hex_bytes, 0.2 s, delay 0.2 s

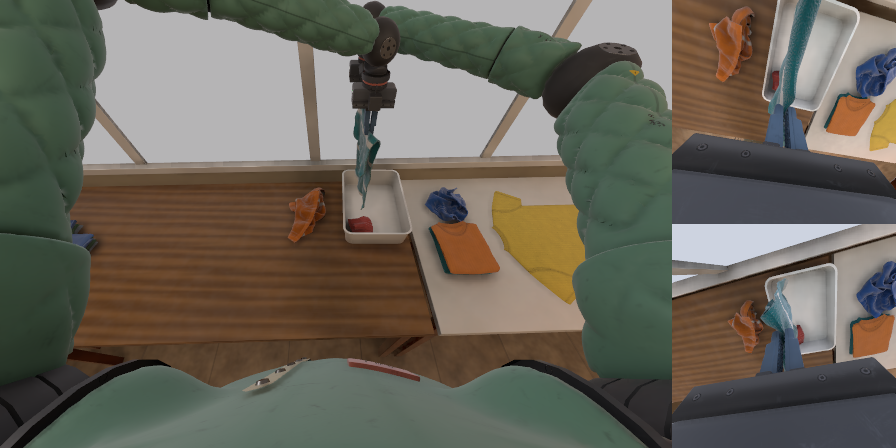R 97 363 798, -1 100 0, 100 1 2, 5. L 98 363 630, 0 100 0, 100 0 2, 5. Base. Head 0 52. Camera 794, 0 80 61, 100 0 0

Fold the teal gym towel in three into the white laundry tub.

800800800800800800F57800800800800800800FFF800800800800800
